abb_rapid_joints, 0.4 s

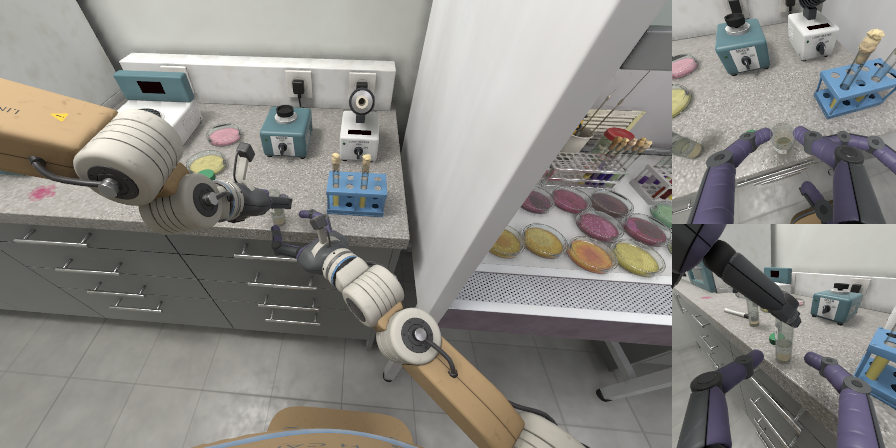R joints 14 -6 -48 94 4 -29 94, 457 126 54, 71 67 -21, 68 -73 0, 47, tips 0 -32 146, 0 32 147. L joints 107 31 -119 123 -48 -47 -113, 495 165 89, 75 -19 -64, -24 -97 0, 23, tips 0 19 145, 0 -21 146. Torso joints 525. Camera 97 8 481, 65 5 -76, 8 -100 0
T_ROB_R: MoveAbsJ [14.0,-6.3,-47.7,93.6,4.0,-29.5,94.3], vmax, fine, tool0;
T_ROB_R: g_MoveTo 46.8;
T_ROB_R: Set_thumb [0.0,-31.8,145.8];
T_ROB_R: Set_index [0.0,31.6,146.5];
T_ROB_L: MoveAbsJ [107.2,30.8,-118.8,122.8,-48.3,-47.1,-113.0], vmax, fine, tool0;
T_ROB_L: g_MoveTo 23.1;
T_ROB_L: Set_thumb [0.0,18.6,145.4];
T_ROB_L: Set_index [0.0,-21.1,146.0];
Set_torso [525.0];

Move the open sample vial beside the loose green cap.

T_ROB_R: g_MoveTo 46.6;
T_ROB_R: Set_thumb [0.0,-32.2,145.8];
T_ROB_R: Set_index [0.0,31.9,146.6];
T_ROB_L: MoveAbsJ [107.1,30.7,-118.9,122.7,-48.2,-47.1,-113.2], vmax, fine, tool0;
T_ROB_L: g_MoveTo 30.7;
T_ROB_L: Set_thumb [0.0,23.4,145.5];
T_ROB_L: Set_index [0.0,-25.7,146.2];
